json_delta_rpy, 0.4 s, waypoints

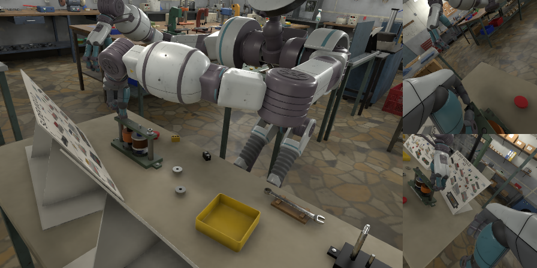R 574 -531 204, 0 0 -100, 94 35 0, 51, tips 21 22 153, 30 93 155, 6 94 154. L 693 -228 114, 0 0 -100, 26 96 0, 5, tips 24 -40 133, 26 -77 135, 9 -54 93. Base. Camera 1152 532 514, -67 -57 -47, -67 74 7

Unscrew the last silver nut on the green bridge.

{"right": {"position": {"x": 0.1, "y": -0.1, "z": -0.5}, "rotation": {"roll": 0.1, "pitch": 0.0, "yaw": 0.0}, "thumb": {"thumb_x": 0.0, "thumb_y": 0.1, "thumb_z": 0.0}, "index": {"index_x": -0.3, "index_y": 0.1, "index_z": 0.0}, "middle": {"middle_x": -0.2, "middle_y": 0.2, "middle_z": -0.1}}, "left": {"position": {"x": -1.6, "y": -3.1, "z": -1.4}, "rotation": {"roll": 0.0, "pitch": 0.4, "yaw": -45.8}, "grip": 0.05, "thumb": {"thumb_x": -0.1, "thumb_y": 0.4, "thumb_z": 0.2}, "index": {"index_x": 0.4, "index_y": 0.1, "index_z": 0.4}, "middle": {"middle_x": -0.3, "middle_y": 0.0, "middle_z": -0.2}}}
